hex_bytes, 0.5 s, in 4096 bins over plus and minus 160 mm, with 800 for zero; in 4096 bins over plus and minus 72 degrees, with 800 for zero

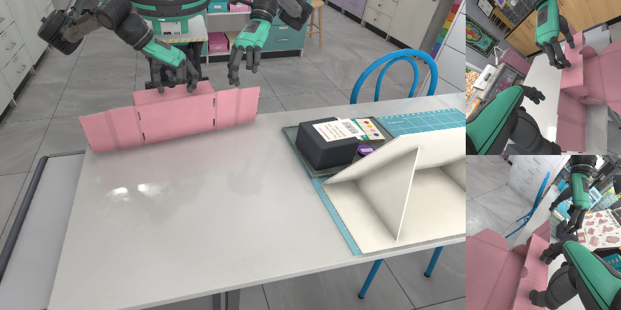R -145 376 707, 2 100 -2, 99 -2 14, 58, tips 15 10 124, 23 83 126, 6 84 125, -10 41 66, -21 39 60. L 38 356 746, 5 99 -10, 55 5 83, 88, tips 15 5 124, 24 -98 125, 7 -98 125, -10 -40 67, -22 -39 60. Base. Camera 1284, 1 65 76, 100 -2 0

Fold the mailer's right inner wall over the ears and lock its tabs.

8008008008008008008CD8008008008008008008008008008008008008008008008578B2AB180A7EF81D164800800800800800800800800800800800800800800800800800800
